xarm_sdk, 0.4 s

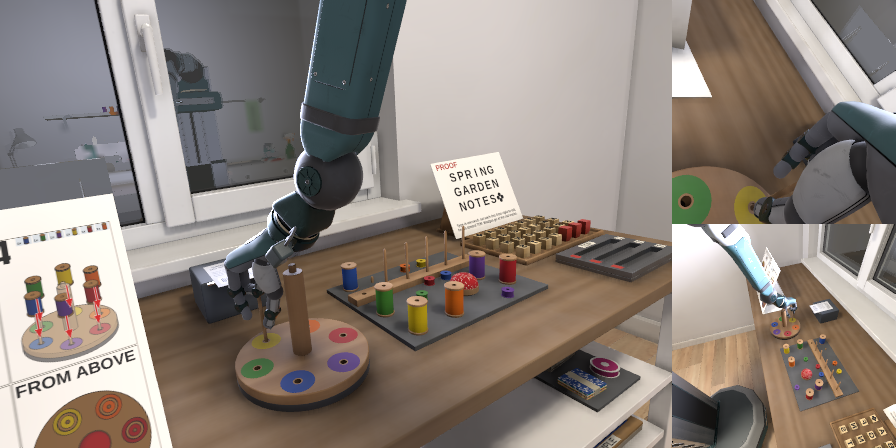R 602 319 68, 12 2 -99, 84 53 11, 13, tips 16 27 124, 15 66 126, 6 43 69. Base. Camera 97 427 323, 87 -42 -26, -45 -89 -9
arm.set_servo_cartesian([601.8, 318.5, 68.1, 173.9, 2.7, 122.2])
arm.set_gripper_position(112)
arm.move_thumb(15.5, 27.0, 124.4)
arm.move_index(15.5, 65.9, 125.5)
arm.move_middle(6.4, 43.4, 69.5)
base.move(0.0, 0.0, 0.0)

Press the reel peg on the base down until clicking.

arm.set_servo_cartesian([599.0, 317.7, 61.1, 174.6, 2.4, 122.1])
arm.set_gripper_position(92)
arm.move_thumb(15.5, 29.1, 124.4)
arm.move_index(15.5, 63.9, 125.5)
arm.move_middle(6.1, 43.7, 74.0)
